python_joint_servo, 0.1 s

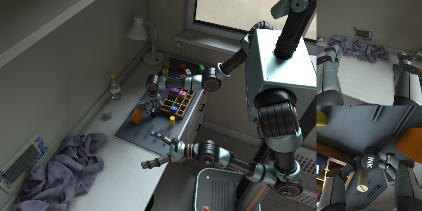R joints 29 -4 55 -3 -84 -14, 564 -205 60, 0 0 -100, 96 27 0, 35, tips 0 -26 146, 12 26 146, -12 26 146. L joints -29 6 138 -3 -30 98, 481 248 354, 98 0 -19, 0 -100 0, 126, tips 0 75 145, 12 -74 147, -12 -74 147. Torso joints 851. Base. Camera 337 761 1210, 13 -65 -74, -98 -19 -1
right.servo_j([0.507, -0.063, 0.968, -0.058, -1.474, -0.240])
right.gripper.move(0.035)
right.move_thumb(0.000, -0.026, 0.146)
right.move_index(0.012, 0.026, 0.146)
right.move_middle(-0.012, 0.026, 0.146)
left.servo_j([-0.504, 0.098, 2.406, -0.054, -0.524, 1.712])
left.gripper.move(0.126)
left.move_thumb(0.000, 0.075, 0.145)
left.move_index(0.012, -0.074, 0.147)
left.move_middle(-0.012, -0.074, 0.147)
torso.move(0.851)
base.move(0.000, 0.000, 0.000)

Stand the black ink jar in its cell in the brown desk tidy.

right.servo_j([0.504, -0.065, 0.986, -0.060, -1.490, -0.241])
right.gripper.move(0.019)
right.move_thumb(0.000, -0.023, 0.146)
right.move_index(0.012, 0.023, 0.147)
right.move_middle(-0.012, 0.024, 0.146)
